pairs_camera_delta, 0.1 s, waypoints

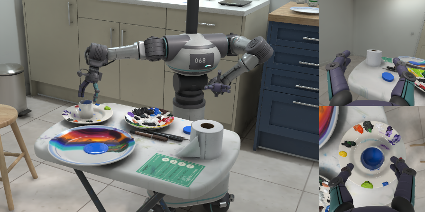R -267 -34 1585, -23 97 12, -77 -26 59, 64, tips 0 -38 96, 8 37 97, -8 37 97. L 217 -65 1588, -12 12 -99, -99 -8 11, 74, tips 0 43 96, 8 -42 97, -8 -42 96. Camera 656, 3 -93 -38

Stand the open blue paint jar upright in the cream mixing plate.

R: position x=+10 y=-31 z=+1 rotation rx=+0.0 ry=+0.0 rz=+0.0 grip=+15 thumb thumb_x=+0 thumb_y=-9 thumb_z=+0 index index_x=+0 index_y=+10 index_z=+0 middle middle_x=+0 middle_y=+10 middle_z=+0 | L: position x=+0 y=+0 z=+0 rotation rx=-0.2 ry=+0.5 rz=+0.2 grip=+1 thumb thumb_x=+0 thumb_y=+0 thumb_z=+0 index index_x=+0 index_y=+0 index_z=+0 middle middle_x=+0 middle_y=+1 middle_z=-1
